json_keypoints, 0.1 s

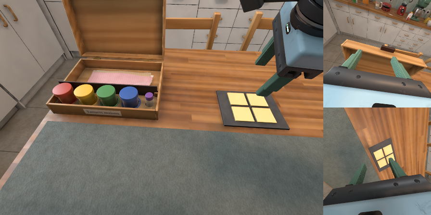R 481 -206 213, 30 -6 -95, 93 -20 31, 65. L 800 209 357, 88 -2 -47, -2 -100 1, 84. Base. Head 0 50. Camera 235 -1 404, 64 0 -77, 0 -100 0
{"right": {"points": [445.4, -198.4, 327.6, 441.9, -197.6, 200.3, 520.9, -214.7, 226.4]}, "left": {"points": [694.2, 212.3, 413.0, 799.0, 157.4, 357.3, 801.5, 261.5, 356.8]}, "base": [0.0, 0.0, 0.000], "head": [0.001, 0.871]}

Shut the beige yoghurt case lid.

{"right": {"points": [445.3, -197.6, 327.7, 441.7, -196.8, 200.5, 520.8, -213.8, 226.6]}, "left": {"points": [693.9, 213.5, 412.8, 798.8, 158.7, 357.1, 801.2, 262.9, 356.6]}, "base": [0.0, 0.0, -0.045]}
